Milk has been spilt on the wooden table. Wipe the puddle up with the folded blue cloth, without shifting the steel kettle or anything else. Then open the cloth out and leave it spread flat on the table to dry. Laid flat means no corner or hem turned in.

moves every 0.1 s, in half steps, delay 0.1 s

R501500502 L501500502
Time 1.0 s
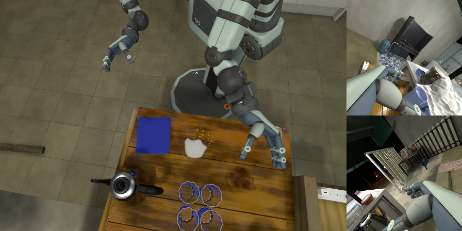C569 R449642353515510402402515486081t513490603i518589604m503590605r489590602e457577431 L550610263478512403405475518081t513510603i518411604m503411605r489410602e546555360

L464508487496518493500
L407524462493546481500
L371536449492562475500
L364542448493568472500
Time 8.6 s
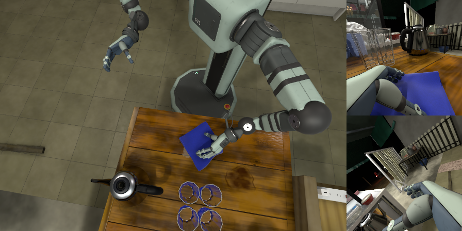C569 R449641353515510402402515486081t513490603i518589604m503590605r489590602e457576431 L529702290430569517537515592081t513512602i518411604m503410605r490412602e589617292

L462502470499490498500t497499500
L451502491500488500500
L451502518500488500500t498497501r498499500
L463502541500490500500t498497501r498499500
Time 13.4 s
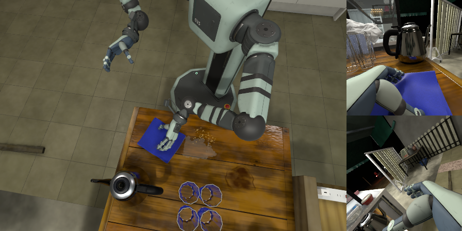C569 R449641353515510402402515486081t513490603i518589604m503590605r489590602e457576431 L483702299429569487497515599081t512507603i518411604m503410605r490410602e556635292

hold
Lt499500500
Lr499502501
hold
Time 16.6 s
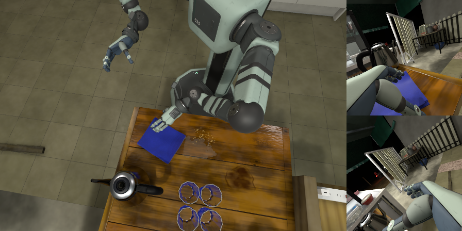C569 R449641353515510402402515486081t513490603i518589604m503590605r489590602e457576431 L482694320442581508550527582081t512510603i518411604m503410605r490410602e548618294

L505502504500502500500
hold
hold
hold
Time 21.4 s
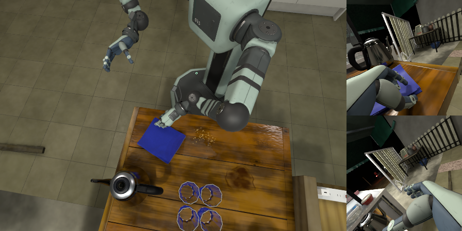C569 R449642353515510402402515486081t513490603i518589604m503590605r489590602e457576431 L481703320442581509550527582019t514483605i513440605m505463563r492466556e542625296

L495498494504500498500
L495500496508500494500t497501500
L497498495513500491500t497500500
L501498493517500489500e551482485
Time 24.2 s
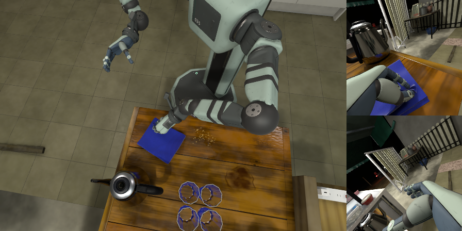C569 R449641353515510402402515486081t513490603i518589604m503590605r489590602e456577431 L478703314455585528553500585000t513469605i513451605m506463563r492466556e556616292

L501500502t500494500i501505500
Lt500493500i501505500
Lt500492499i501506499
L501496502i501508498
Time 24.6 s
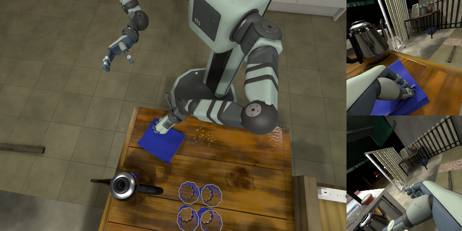C569 R449641353515510402402515486081t513490603i518589604m503590605r489590602e456576431 L478703314455585528553500585000t513467606i514453606m506463563r492466556e556616292

L501484502t500492498i500505499
L501472502t501486496i502510497m500500499r500500499
L501460502t502481494i503516494m500500497r500500497
L501456502t502477492i503519493
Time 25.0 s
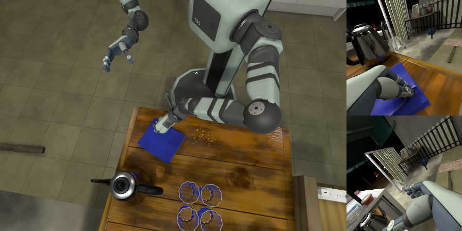C569 R449642353515510402402515486081t513490603i518589604m503590605r489590602e456577431 L478697314455585528553500585000t513467606i515455606m505463562r492466555e558612292

L500470500m500500497e507490501
Li501515493m500500497r500500498e506502499
Lr500500498
Lm500500497r500500498
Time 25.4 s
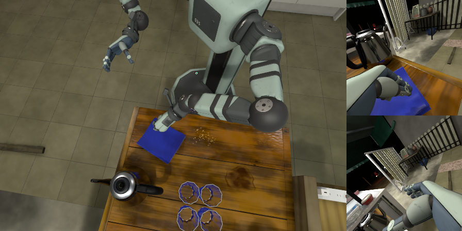C569 R449642353515510402402515486081t513490603i518589604m503590605r489590602e457576431 L478694314455585528553500585000t508462605i515460605m505462559r492466552e560611292

Lr500500498
Lt505501500i499498501r500499498
Lm500502500r500499501
Lm500502502r500500503
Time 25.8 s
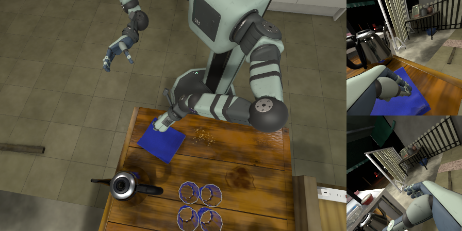C569 R449641353515510402402515486081t513490603i518589604m503590605r489590602e457576431 L478694314455585528553500585000t509464605i514457605m505462557r492465550e559611292

Lt504496499i500504499m500501504r500501504
Lm500500502
Lr500500501
Lt503497499i501501500
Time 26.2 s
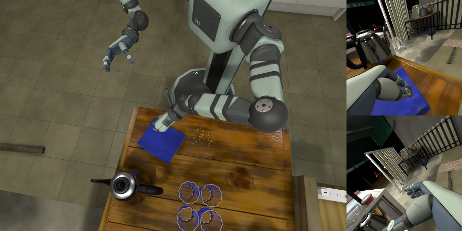C569 R449641353515510402402515486081t513490603i518589604m503590605r489590602e457576431 L478694314455585528553500585000t510465605i514458605m505463560r492466554e559611292

Lt503497499m500500501
Lr500500501
Lt502496498i500502499
hold
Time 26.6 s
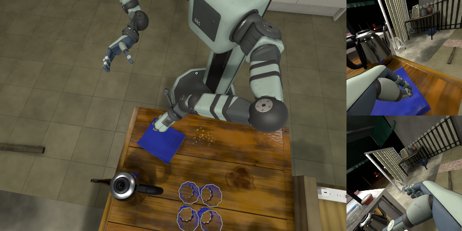C569 R449641353515510402402515486081t513490603i518589604m503590605r489590602e457576431 L478694314455585528553500585000t510465605i515458605m505463561r492466555e559611292

Lt502495498i500503499m500500499r500500499
Li501504499m500500498r500500498
L504500507496500502500t503497499i501501499
L508502516492500506500t502507500i499492501m500500501r500500501
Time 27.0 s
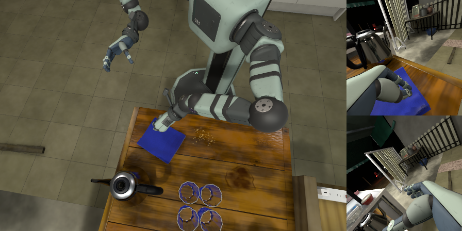C569 R449641353515510402402515486081t513490603i518589604m503590605r489590602e457576431 L478694315455585527553501585000t510465604i515458605m505463560r492466553e559611292

L508504520487500509500t502516500i498480501m500500502r500500502
L510506520487500509500t502517500i498479501m500500503
L507510519487500509500i499486499
L508510516487500509500
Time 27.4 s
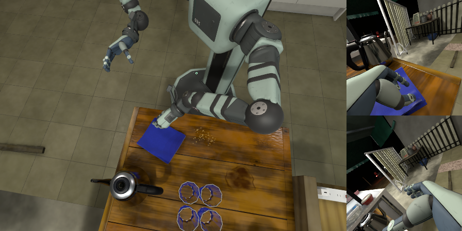C569 R449641353515510402402515486081t513490603i518589604m503590605r489590602e457576431 L479696318449584519552512584017t512481604i514440606m505463562r492466555e558615291

L505512518487502509500t500502500
L505514513487500509500
L505516509488500508500t501499500i499501499
L502516504490500507500
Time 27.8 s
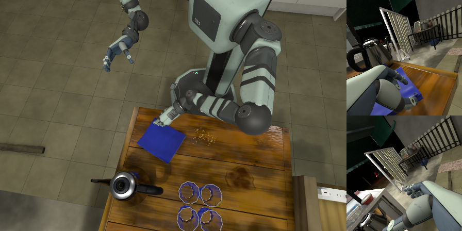C569 R449641353515510402402515486081t513490603i518589604m503590605r489590602e457576431 L480699320445583511551523583020t512483604i513439606m505463563r492466555e550619293

L500516500492498506500i499501500
L500516500
L499512498
L500506496
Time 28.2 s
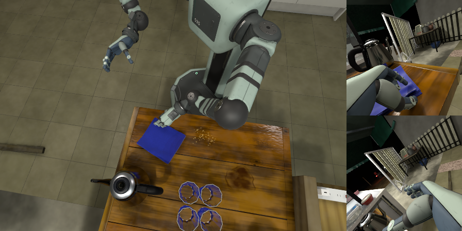C569 R449642353515510402402515486081t513490603i518589604m503590605r489590602e457576431 L480703320443582508550527582019t513482604i512439606m505463563r492466555e540622297

L497500495
L496498493502500499500
L495498496507502496500
L495498496512502494500
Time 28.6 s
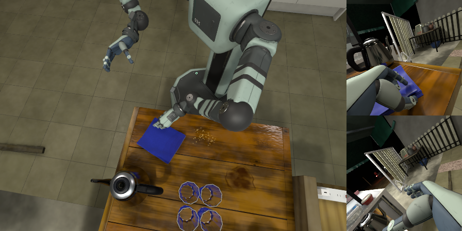C569 R449641353515510402402515486081t513490603i518589604m503590605r489590602e457576431 L479703318444582510551525582018t513482604i512439606m505463563r492466555e546622294

L499496494515500490500
L501496493521500485500e542476490
L501498493528500481500
L501500493523498484500
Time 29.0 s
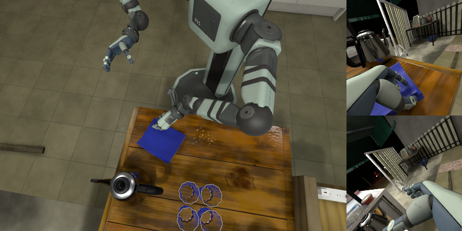C569 R449641353515510402402515486081t513490603i518589604m503590605r489590602e457576431 L478702317451584524553506585018t513482604i512439606m505463563r492466555e556618292

L503500496511498490500
hold
hold
Li500502499
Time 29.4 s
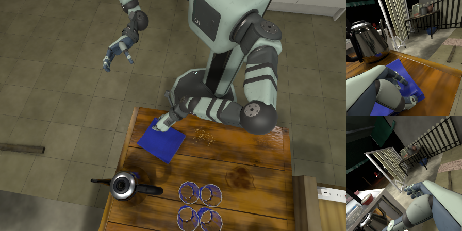C569 R449641353515510402402515486081t513490603i518589604m503590605r489590602e457576431 L478703317455585528552500585018t513482604i512439606m505463563r492466555e556616292

L500500500t499497500i500505500
L499500498t500496500i500505500
L498500496t500496500i500504500
L498498496t500496500i500506500
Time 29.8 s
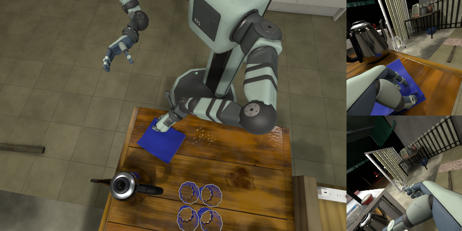C569 R449641353515510402402515486081t513490603i518589604m503590605r489590602e457576431 L478703316455585528552500585013t513479604i513444606m505463563r492466555e556616292

L498498496t500496500
L498500496i501505500
L498500496t500496500i501506500
L498498496i501506500
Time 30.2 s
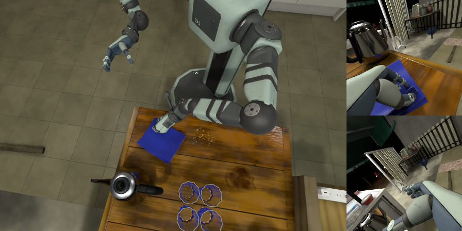C569 R449641353515510402402515486081t513490603i518589604m503590605r489590602e457576431 L477703315455585528552500585007t513475604i513449606m505463563r492466555e556616292

L498498496t500496500i501506500
L498498496t500496500i501507499
Lt500496500i501506499
Lt499496500i500505499
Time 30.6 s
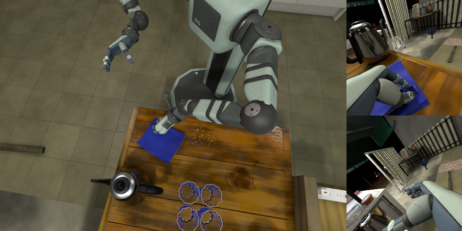C569 R449641353515510402402515486081t513490603i518589604m503590605r489590602e457576431 L477703314455585528552500585000t513471605i514456606m505463563r492466555e556616292

Lt499495500i500505499
Lt500494500
Lt500493500
L501498502t500493499
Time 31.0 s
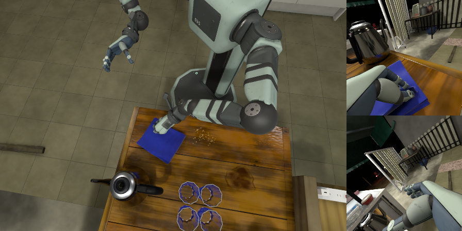C569 R449641353515510402402515486081t513490603i518589604m503590605r489590602e457576431 L477703314455585528552500585000t512470606i514457605m505463563r492466555e556616292

L500486500t501491497i501507498m500500499
L500470500t501486495i502513495m500500497r500500498
L501460502t502482493i503518493
L501458502m500500497r500500498
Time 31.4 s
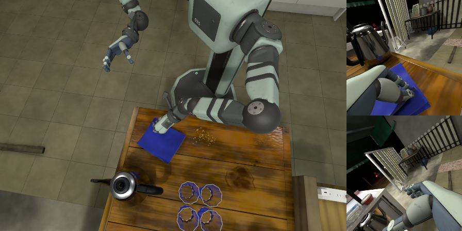C569 R449641353515510402402515486081t513490603i518589604m503590605r489590602e457576431 L477697314455585528552500585000t512470606i514458605m505463560r492466554e557612292

L501472502t502479493i503516493m500500497r500500498
L501490502r500500498
Li503517492m500500497r500500498
Lr500500498
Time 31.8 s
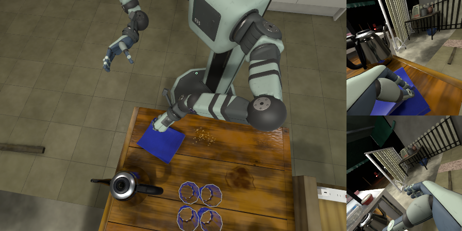C569 R449641353515510402402515486081t513490603i518589604m503590605r489590602e457576431 L477694314455585528552500585000t513469606i514458605m505463557r492466551e558610292

R502500504t500502501i500498501m500498500r500498500 L502490499501498502500m500500497r500500498
R501502506501500502500t500505501i500495501m500495500r500495500 L503446492503492510500r500500498
R498506510504502503500t500508501i500492501m500492500r500492500 L505398484505484518500m500500498r500499498
R498508514504502503500t500510500i500490500m500490500r500490500 L509376482504478521500m500499498r500499498
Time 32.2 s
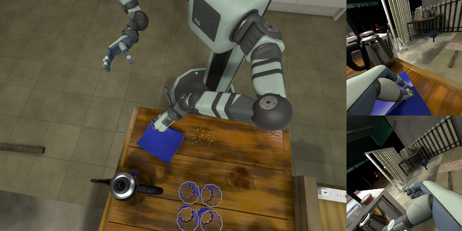C569 R449642354515512402402514487077t513494604i518584605m503585605r490585602e456577431 L477683312447581527547501588000t512468606i514457605m505463554r492466549e564605292

R497510517504500503500t500511500i500490500m500489500r500489500 L507376483505478522500e543448514
R494514519504500503500t500511500i500490500m500489500r500489500 L504380482505478522500r500499499e538452517
R493514517505502504500t500511500i500490500m500488500r500489500 L503384485506478520500r500499499e528452519
R494516519505502506500t500503500i500499500m500499500r500495500 L504378487506478520500
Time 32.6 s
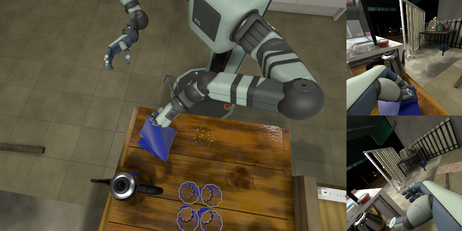C569 R448645357514515402401512488051t513507604i518571605m503572605r490572602e453580433 L478656308431570520531504595000t512468606i514457605m505462553r492464547e573594296

R496518522508502507500t500508500i500496500m500499500r500495500 L504374487506480520500
R493520526508502507500t500501500i500498500m500498500r500499500 L505368488503480519500
R494524528508502507500t500503500i500495500m500495500r500497500 L507364487503480519500
R491528531508504507500t500499500i500499500m500498500 L503368489506480520500
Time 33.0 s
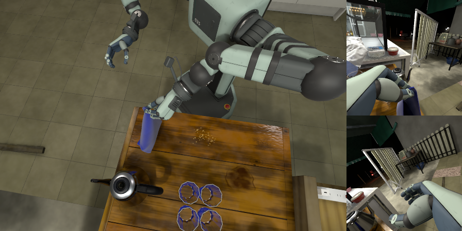C569 R446650362511522403401508490044t513512604i518568605m503569605r490568602e448586437 L479627304419558511516504599000t512468606i514457606m505462553r492464547e579582303

R490530532509504509500t500506500i500497500m500499500e466548535 L503380492506482520500
R491532531509502509500t500501500i500499500m500498500e464554548 L504400494505482518500
R493532530509502509500t500503500i500497500e466560556 L503428496505482518500
R491534531511504508500t500499500i500500499e474562558 L498468501503484514500
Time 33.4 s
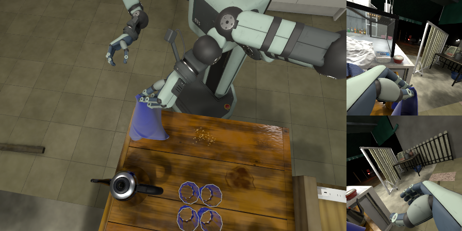C569 R444657368508530405400502493039t513514605i518565605m503566605r490566602e441597447 L479606302411546502503500600000t512468606i514457606m505462553r492464547e582574310

R492536533512504510500t500499500i500501500e478564558 L494506505503488510500
R494538532512504510500i500501500e484568553 L488546511504492503500e453494501
R494542532512504510500e487568549 L483572520504496500500
R495538530512504510500e495566543 L478564527504494498500
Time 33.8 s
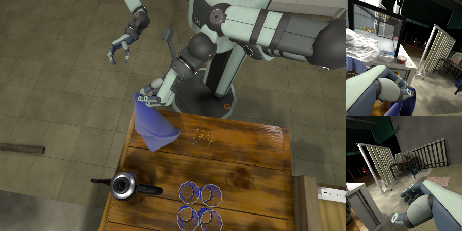C569 R442666375502538408400496496040t513513605i518566605m503566605r490566602e437612459 L476614304410543498496497600000t512468606i514457606m505462553r492464547e573572311

R498534526512502510500e500556540 L473544534505492497500
R500530522511502508500e502552535 L462526544511488495500e415462562
R501528520508502507500e504548529 L453516553513484495500e411460581
R500526518508502507500e506546526 L445510564513484495500e410468596
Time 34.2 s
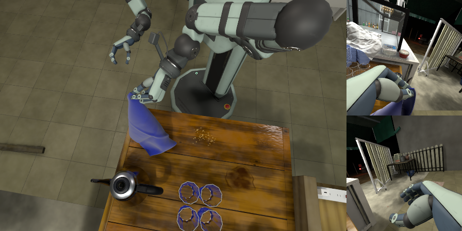C569 R441673380498546411401490497040t513513605i518566605m503566605r490566602e438624467 L468621313411546493487491599000t511468606i514457606m505462553r492464547e555564324

R501524515508502507500e507540523 L437510570513484495500e414480596
R502522513507502505500e506534515 L438506568513484495500e421496583
R503518510507502505500e504528507 L442506563514486493500e430508569
R504514507507502505500e505524504 L451502554513486495500e448506569
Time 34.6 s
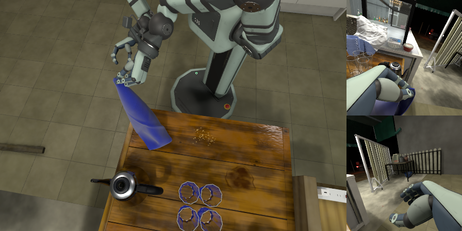C569 R440678383495551414401486498040t513513605i518566605m503566605r490566602e439632471 L454623328415551488475482595000t511468606i514457606m505462553r492464547e538562343

R505510504505502506500e505522504 L460500545512488496500e459506566
R505506504e504518503 L467498537508492498500
R504504503501500502500e505510509 L473498530505494497500
R504502500503500501500e505510506 L478498523505494497500
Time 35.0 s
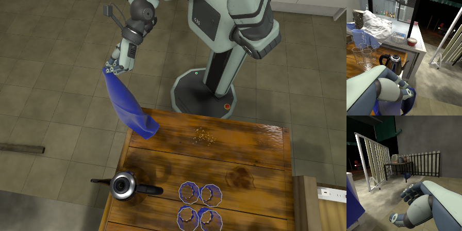C569 R440680384493553415401483498040t513513605i518566605m503566605r490566602e440636472 L446623336417554485468476592000t511468606i514457606m505462553r492464547e530564354

R504502500e505508509 L483498520506494499500
hold
R503498501501500502500 L502498504
hold
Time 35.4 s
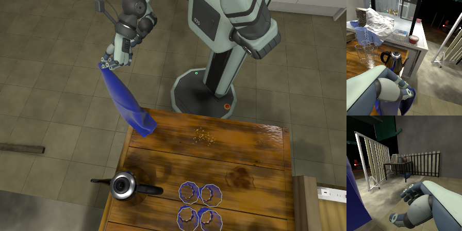C569 R440681384492554416402483498040t513513605i518566605m503566605r490566602e441637473 L443623339418555485465474590000t511468606i514457606m505462553r492464547e528566357

L504498498
hold
hold
R506498499
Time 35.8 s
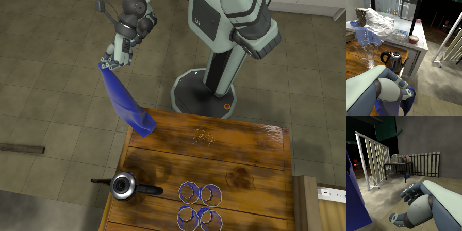C569 R440680384492554416402483498040t513513605i518566605m503566605r490566602e441637473 L443623339418555485465474590000t511468606i514457606m505462553r492464547e528566357

L505498497
hold
hold
hold
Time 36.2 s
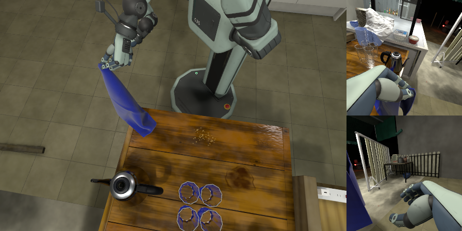C569 R441680384492554416402482498040t513513605i518566605m503566605r490566602e441638473 L443623339418555485466474590000t511468606i514457606m505462553r492464547e528566356

hold
hold
hold
hold
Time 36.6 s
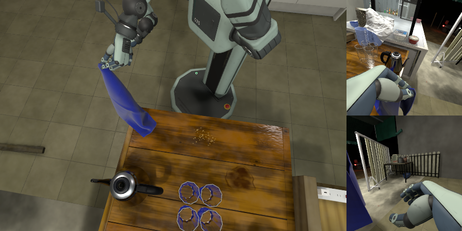C569 R441680384492554416402483498040t513513605i518566605m503566605r490566602e441638473 L443623339418555485466474590000t511468606i514457606m505462553r492464547e528566356

hold
hold
hold
hold
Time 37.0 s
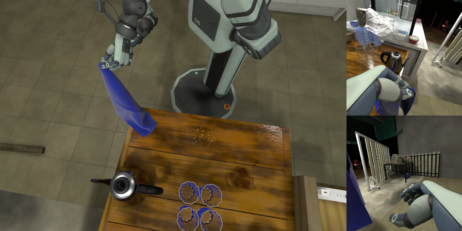C569 R441680384492554416402483498040t513513605i518566605m503566605r490566602e441638473 L443623339418555485466474590000t511468606i514457606m505462553r492464547e528566356

hold
Re506508512
Re515520530
Re521526536
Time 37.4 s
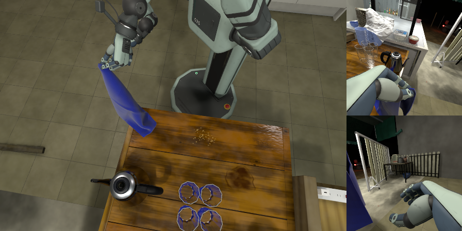C569 R441680384492554416402483498040t513513605i518566605m503566605r490566602e443640476 L443623339418555485466474590000t511468606i514457606m505462553r492464547e528566356

Re522526534
Re522524529
Re521522528
Re522524525
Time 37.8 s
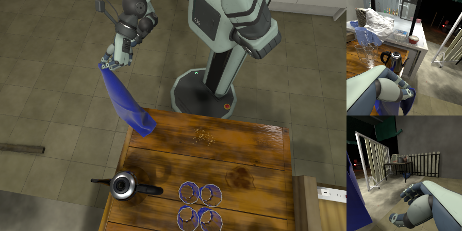C569 R441680384492554416402483498040t513513605i518566605m503566605r490566602e447646483 L443623339418555485466474590000t511468606i514457606m505462553r492464547e528565356

Re521522523
Re519520520
Re521520519
R504500500e521522519
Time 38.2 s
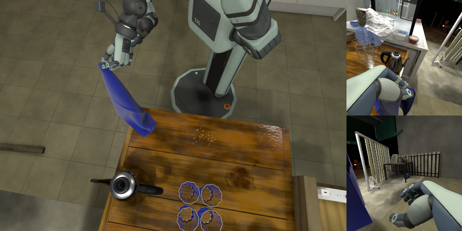C569 R441680384492554416402483498040t513513605i518566605m503566605r490566602e452650487 L443623339418555485466474590000t511468606i514457606m505462553r492464547e528565356

Re522522516
Re521522514
Re522522513
Re522522513
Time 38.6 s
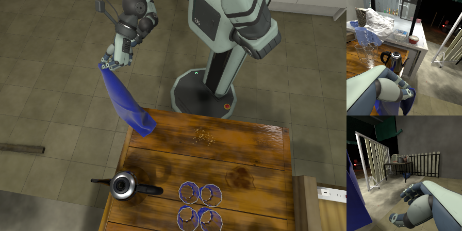C569 R441680384492553416402483498040t513513605i518566605m503566605r490566602e456655491 L443623339418555485466474590000t511468606i514457606m505462553r492464547e528566356

Re525522514
Re526524511
R495504491500496500500e517514507
R471520461500484500500e487490493
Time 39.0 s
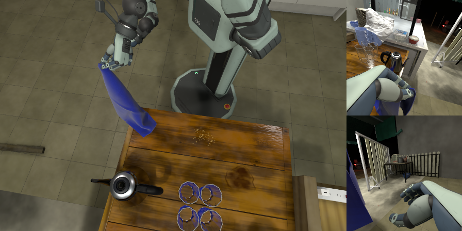C569 R440681383493553416402482497040t513513605i518566605m503566605r490566602e461660493 L443623339418555485466474590000t511468606i514457606m505462553r492464547e528566356

R447534435500474500500e467482474
R438540424500468500500e464496456
R447540419502462499500e468510442
R467534422502460499500
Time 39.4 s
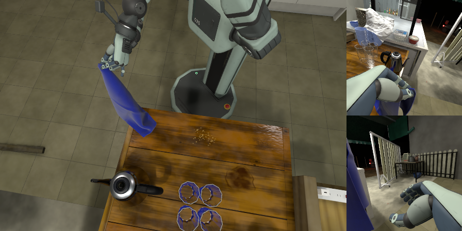C569 R429689367512554416405482475040t513513605i518566605m503566605r490566602e455660484 L443623339418555485465474590000t511468606i514457606m505462553r492464547e528566356

R485526431500462500500
R508518437500472500500
R527512439500484500500
R534508451500498500500
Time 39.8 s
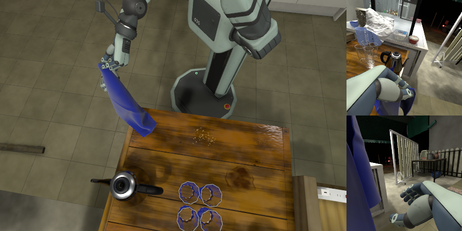C569 R430694353530553421412483455040t513513605i518566605m503566605r490566602e451663472 L443623339418555485465474590000t511468606i514457606m505462553r492464547e528565356

R532504475501512502500
R539500498501524502500e521532498 L503498501
R548498514500534500500e534542505
R549494517498542501500e542554494
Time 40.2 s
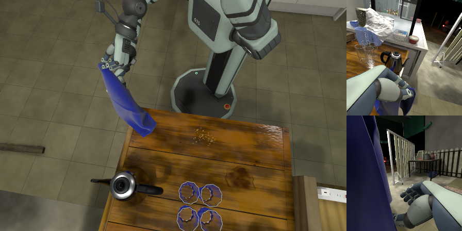C569 R438695352517554417406483470040t513513605i518566605m503566605r490566602e455670470 L443623339418555485465474590000t511468606i514457606m505462553r492464547e528565357

R544490511498544501500e561574469
R541492506500544500500e584592441
R538492503500544500500e604594413
R537492501500544500500e617582395
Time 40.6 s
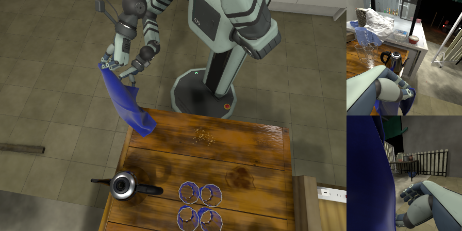C569 R445692353490553416402483501040t513513605i518566605m503566605r490566602e472687459 L443623339418555485465474590000t511468606i514457606m505462553r492464547e528566357

R528496502503532501500e592550417
R513500503503516501500
hold
hold
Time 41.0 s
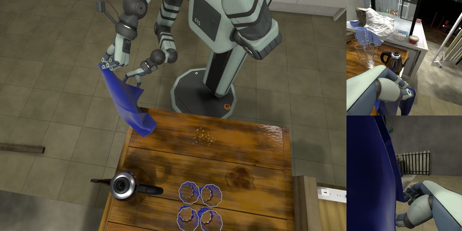C569 R448692354478554419403483515040t513513605i518566605m503566605r490566602e484694449 L443623339418555485466474590000t511468606i514457606m505462553r492464547e528566357

hold
hold
hold
R502496499
